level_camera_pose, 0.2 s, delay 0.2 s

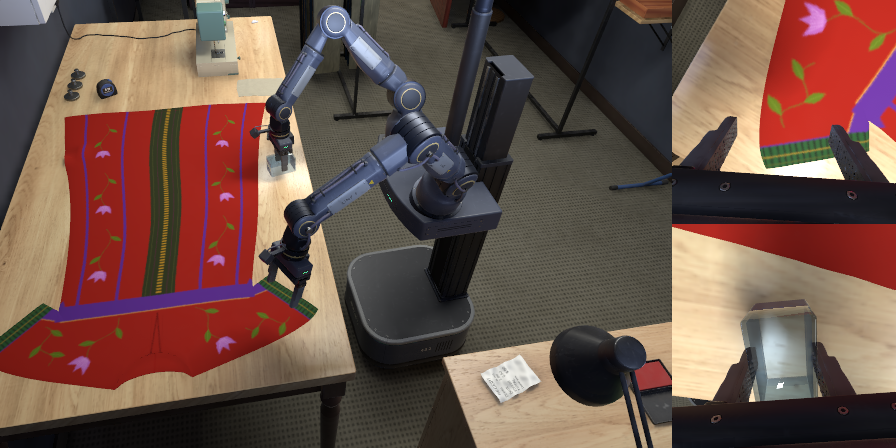R -148 1147 1435, 0 100 0, -43 0 90, 51. L -92 1036 791, -21 96 -17, -63 0 78, 88. Base. Camera 1980, 3 71 70, 100 -4 0
R463787609500600500457500590051 L477759448479596483437500578088 B500500500

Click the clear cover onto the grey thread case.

R463775610500600500456500590041
